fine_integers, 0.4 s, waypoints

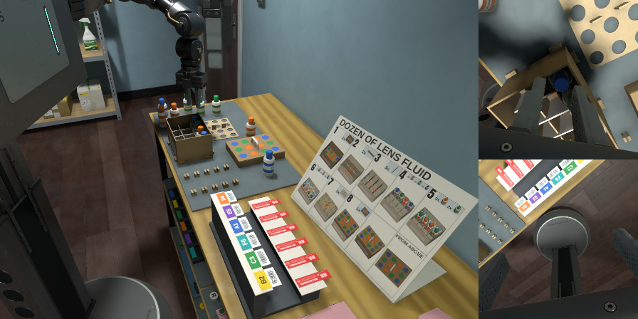R 520 -83 562, 0 0 -100, 0 -100 0, 110. L 320 537 159, 0 0 -100, 96 -29 0, 28. Base. Camera 599 -632 730, -7 81 -58, 100 9 1
52038,-8308,56239,31414,1,-4,11000,31991,53719,15907,25218,18676,-5,2808,0,0,0

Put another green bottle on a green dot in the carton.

52069,-8219,56240,31402,2,-5,11000,30819,70258,15424,23118,21325,41,4408,-2,1,-4
